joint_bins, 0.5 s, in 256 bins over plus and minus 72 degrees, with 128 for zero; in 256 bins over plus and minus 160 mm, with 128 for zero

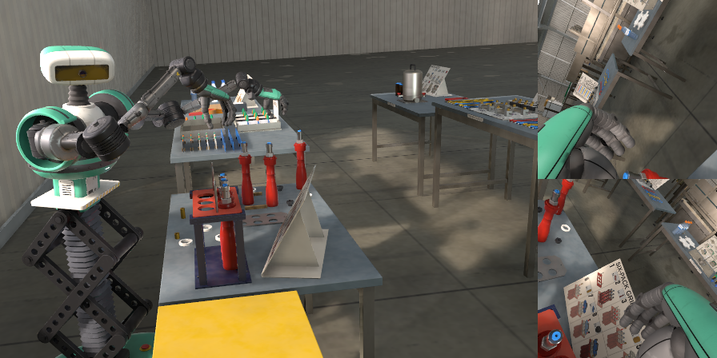R joints 98 32 -63 95 84 -81 15, 506 -13 492, 4 3 -100, 67 74 5, 38, tips 15 20 125, 21 73 126, 4 73 126, -12 74 122, -28 76 109. L joints 65 64 -31 69 39 -66 1, 595 630 409, 11 42 -90, -95 -22 -22, 38, tips 15 -20 124, 21 -73 125, 3 -73 126, -13 -74 122, -28 -75 110. Torso joints 289. Base. Camera 977 -1678 799, -18 94 -28, 98 17 -5

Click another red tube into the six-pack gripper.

128 128 128 128 128 128 128 101 128 128 128 128 128 128 128 128 128 128 128 128 128 128 128 134 126 131 116 152 110 129 101 128 128 128 128 128 128 128 128 128 128 128 128 128 128 128 128 128 128 128
